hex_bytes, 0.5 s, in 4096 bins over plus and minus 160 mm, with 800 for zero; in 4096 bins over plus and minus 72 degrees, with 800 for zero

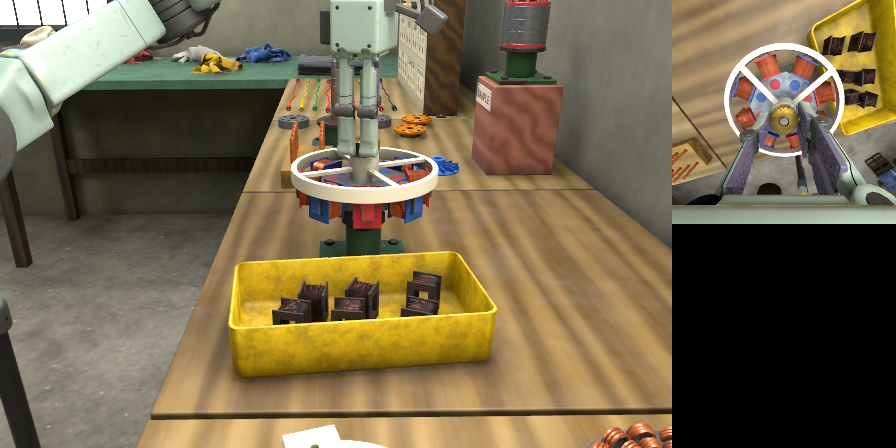R 31 163 659, 0 100 0, -34 0 -94, 34. Base. Camera 328, 0 38 92, 100 1 0

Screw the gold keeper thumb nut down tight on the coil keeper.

7FC8048048047FBEA8CA7800800800
